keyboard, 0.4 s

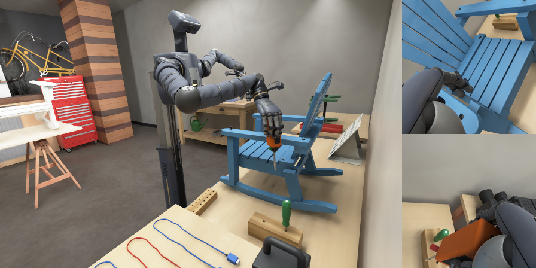R 262 245 730, 3 100 -2, 22 -3 -97, 37, tips 20 20 125, 20 72 126, 3 73 126, -13 62 121, -28 67 109. L 283 190 1328, 0 100 0, -34 0 94, 73, tips 15 -3 125, 23 -90 126, 6 -91 125, -10 -40 66, -22 -40 59. Base. Camera 664, -2 30 95, 100 7 0

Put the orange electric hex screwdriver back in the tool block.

R> a20 f52 s26 e16 x15 L> x1
